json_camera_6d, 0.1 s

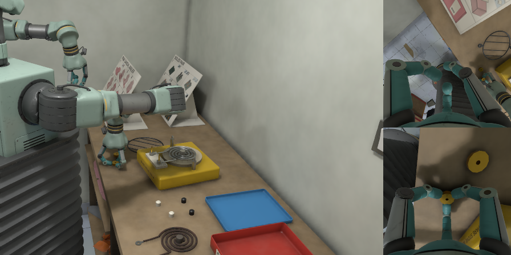R -300 149 1490, -8 91 40, 98 0 18, 21, tips 0 -19 131, 15 9 131, -17 9 131. L -475 -182 1617, 5 80 59, 97 -19 17, 10, tips 0 -1 147, 16 -9 108, -17 -9 108. Base. Camera 756, 8 -91 -40
{"right": {"position": [-0.300, 0.149, 1.490], "rotation": [-0.165, -0.406, 0.899, 0.983, 0.002, 0.181], "gripper": 0.021, "thumb": [0.000, -0.019, 0.131], "index": [0.015, 0.009, 0.131], "middle": [-0.017, 0.009, 0.131]}, "left": {"position": [-0.475, -0.182, 1.617], "rotation": [-0.252, -0.562, 0.788, 0.966, -0.192, 0.172], "gripper": 0.010, "thumb": [0.000, -0.001, 0.147], "index": [0.016, -0.009, 0.108], "middle": [-0.017, -0.009, 0.108]}, "base": [0.000, 0.000, 0.000]}

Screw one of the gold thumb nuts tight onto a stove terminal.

{"right": {"position": [-0.287, 0.132, 1.478], "rotation": [-0.244, -0.404, 0.882, 0.967, -0.031, 0.253], "gripper": 0.006, "thumb": [0.000, -0.013, 0.128], "index": [0.006, 0.003, 0.126], "middle": [-0.008, 0.005, 0.126]}, "left": {"position": [-0.476, -0.182, 1.617], "rotation": [-0.251, -0.562, 0.788, 0.966, -0.191, 0.172], "gripper": 0.010, "thumb": [0.000, -0.001, 0.147], "index": [0.016, -0.010, 0.109], "middle": [-0.017, -0.009, 0.108]}, "base": [0.000, 0.000, 0.000]}
